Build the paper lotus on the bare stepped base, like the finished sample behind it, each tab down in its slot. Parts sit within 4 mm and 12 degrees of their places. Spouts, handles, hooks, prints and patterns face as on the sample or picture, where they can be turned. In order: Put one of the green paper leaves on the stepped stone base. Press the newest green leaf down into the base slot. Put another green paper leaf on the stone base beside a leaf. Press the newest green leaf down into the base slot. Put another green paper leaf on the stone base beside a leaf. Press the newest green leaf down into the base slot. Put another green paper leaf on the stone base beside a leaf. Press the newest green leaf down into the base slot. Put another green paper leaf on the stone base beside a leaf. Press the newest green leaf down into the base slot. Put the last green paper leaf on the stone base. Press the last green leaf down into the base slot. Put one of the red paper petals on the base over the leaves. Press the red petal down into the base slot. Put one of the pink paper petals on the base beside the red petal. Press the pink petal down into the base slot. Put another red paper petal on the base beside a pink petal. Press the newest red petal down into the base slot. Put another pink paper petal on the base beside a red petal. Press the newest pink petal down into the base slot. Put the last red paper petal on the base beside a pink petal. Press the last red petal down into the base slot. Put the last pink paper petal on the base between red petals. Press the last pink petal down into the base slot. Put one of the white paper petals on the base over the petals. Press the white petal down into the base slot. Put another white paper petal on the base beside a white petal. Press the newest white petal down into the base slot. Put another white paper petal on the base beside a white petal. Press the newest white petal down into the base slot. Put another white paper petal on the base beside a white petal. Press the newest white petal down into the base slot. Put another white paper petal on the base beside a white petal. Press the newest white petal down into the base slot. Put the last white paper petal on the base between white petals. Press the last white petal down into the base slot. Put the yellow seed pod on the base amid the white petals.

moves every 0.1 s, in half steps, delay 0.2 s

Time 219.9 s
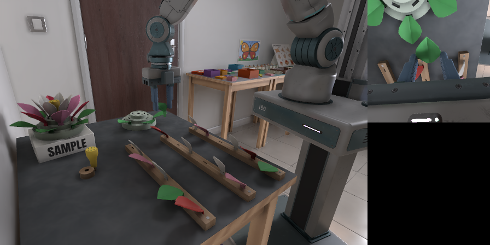C521 R482552417500600499586500551040e543431409

R457500585504574501500
R455500584504572501500
R460506577504566501500
R464514570502560501500
R473528552502546501500
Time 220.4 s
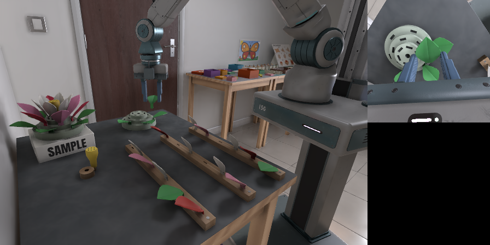C521 R470552439500600501599500487040e535438411

R484538534502530501500
R493538514502514501500
R498530506
R499518502
R500510500
